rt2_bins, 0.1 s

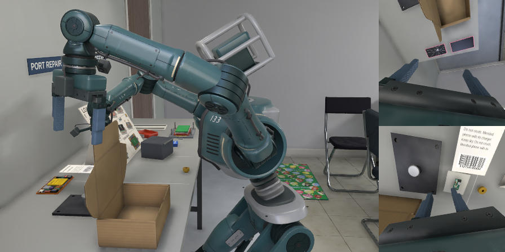R 482 -36 97, -1 0 -100, 11 -99 0, 45. L 493 375 331, 12 -2 -99, -72 69 -10, 110. Base. Camera 377 1092 504, -16 -96 -23, -99 17 -1

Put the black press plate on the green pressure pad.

0 138 142 127 128 128 109 152 128 128 128 128 128 128 0 128 128 128
